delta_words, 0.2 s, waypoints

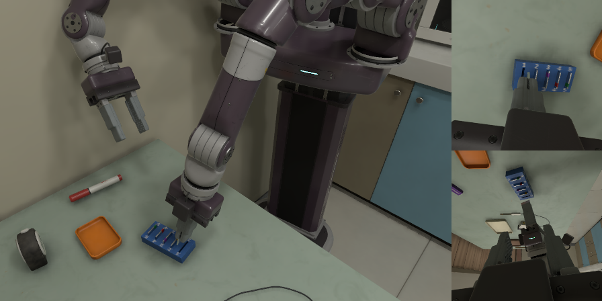R -195 386 560, 38 79 -48, 66 13 74, 46. L -86 550 431, -28 96 -6, -82 -21 53, 2. Camera 614, 0 62 79, 100 0 0

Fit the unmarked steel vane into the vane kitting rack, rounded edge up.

R right 0 L down 3 tipaway 0 close 2
